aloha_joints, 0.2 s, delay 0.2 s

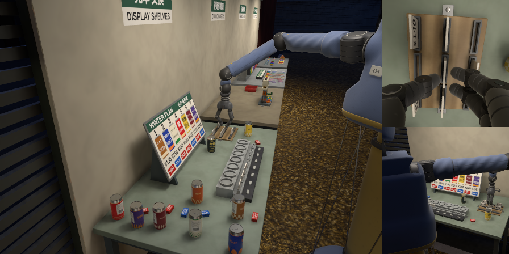R joints 75 94 -104 89 -62 1 -54, 434 -878 82, -1 0 -100, -76 65 1, 15, tips 0 -20 177, 15 18 178, -15 18 178. Torso joints 902. Base. Camera 1285 725 797, -32 -87 -38, -94 35 -1
[1.314, 1.638, -1.812, 1.555, -1.080, 0.021, -0.941, 0.10, 0.000, -0.020, 0.177, 0.015, 0.018, 0.178, -0.015, 0.018, 0.178, 0.902, 0.000, 0.000, 0.000]

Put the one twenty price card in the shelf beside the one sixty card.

[1.306, 1.634, -1.818, 1.547, -1.064, 0.018, -0.944, 0.10, 0.000, -0.019, 0.176, 0.015, 0.018, 0.178, -0.015, 0.018, 0.178, 0.902, 0.000, 0.000, 0.000]
